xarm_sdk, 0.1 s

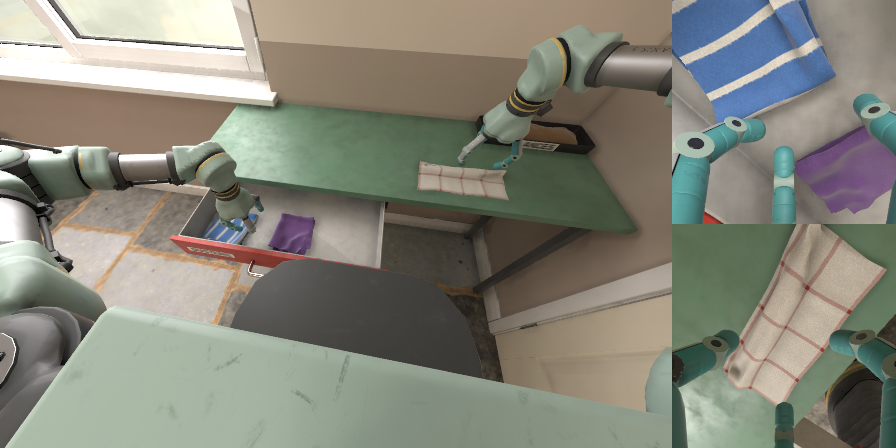R 639 -280 850, 21 -1 -98, -98 0 -21, 84, tips 0 -49 147, 43 25 147, -43 25 147. L 408 332 687, 0 0 -100, 99 -16 0, 56, tips 0 70 146, 23 -13 147, -10 -6 147. Base. Head 10 56. Camera 96 13 1244, 55 10 -83, 17 -98 0
right.set_servo_cartesian([638.9, -280.5, 850.0, -167.9, -0.4, -90.0])
right.set_gripper_position(500)
right.move_thumb(0.0, -49.5, 147.1)
right.move_index(43.2, 25.1, 146.7)
right.move_middle(-42.9, 25.2, 146.7)
left.set_servo_cartesian([408.3, 332.2, 687.3, 180.0, 0.0, 81.0])
left.set_gripper_position(332)
left.move_thumb(0.0, 69.9, 146.5)
left.move_index(22.7, -13.1, 146.7)
left.move_middle(-9.8, -5.7, 146.6)
base.move(0.0, 0.0, 0.0)
head.move(10.0, 56.0)

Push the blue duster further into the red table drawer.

right.set_servo_cartesian([638.9, -280.3, 850.0, -168.0, -0.4, -90.0])
right.set_gripper_position(503)
right.move_thumb(0.0, -49.7, 147.1)
right.move_index(43.5, 25.4, 146.7)
right.move_middle(-43.2, 25.5, 146.7)
left.set_servo_cartesian([402.7, 369.1, 684.8, 180.0, 0.0, 73.5])
left.move_index(22.6, -13.6, 147.0)
left.move_middle(-10.0, -5.9, 146.7)
base.move(-0.2, 0.0, 0.0)
